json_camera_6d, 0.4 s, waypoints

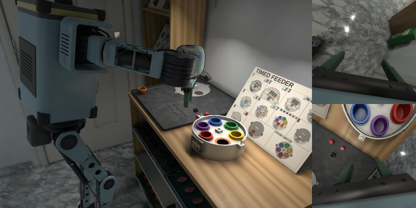R 148 -12 1095, 1 89 46, -33 44 -83, 62. L -617 291 1581, -58 81 13, -77 -59 25, 110. Base. Camera 1454, -1 -88 -47
{"right": {"position": [0.148, -0.012, 1.095], "rotation": [0.944, 0.146, -0.295, -0.329, 0.441, -0.835], "gripper": 0.062}, "left": {"position": [-0.617, 0.291, 1.581], "rotation": [-0.277, -0.047, -0.960, -0.769, -0.587, 0.251], "gripper": 0.110}, "base": [0.000, 0.000, 0.000]}

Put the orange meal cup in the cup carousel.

{"right": {"position": [0.072, -0.065, 1.210], "rotation": [0.908, 0.190, -0.373, -0.419, 0.428, -0.801], "gripper": 0.062}, "left": {"position": [-0.617, 0.291, 1.581], "rotation": [-0.277, -0.048, -0.960, -0.769, -0.588, 0.251], "gripper": 0.110}, "base": [0.000, 0.000, 0.000]}
